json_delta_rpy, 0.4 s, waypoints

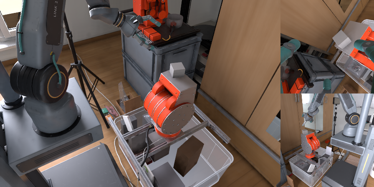R 545 167 917, 78 -28 -56, -60 -5 -80, 111, tips 0 -64 147, 55 32 146, -55 31 146. Camera 82 -550 1386, 36 63 -69, 87 -50 0

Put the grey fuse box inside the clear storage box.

{"arm": {"position": {"x": 69.7, "y": -55.0, "z": -54.0}, "rotation": {"roll": 12.5, "pitch": 4.5, "yaw": -8.0}, "thumb": {"thumb_x": 0.0, "thumb_y": -0.1, "thumb_z": 0.0}, "index": {"index_x": 0.0, "index_y": 0.1, "index_z": -0.1}, "middle": {"middle_x": -0.1, "middle_y": 0.0, "middle_z": -0.1}}}
